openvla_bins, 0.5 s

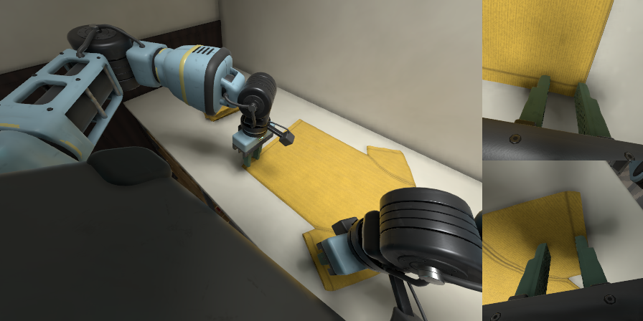R 190 200 334, 0 60 80, -98 17 -13, 30. L 33 -4 493, 0 61 79, -72 55 -43, 30. Base. Head 38 53. Camera 422, 0 -60 -80

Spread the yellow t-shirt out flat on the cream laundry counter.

127 132 134 128 128 128 70 127 132 133 128 128 128 69 128 128 128 128 128
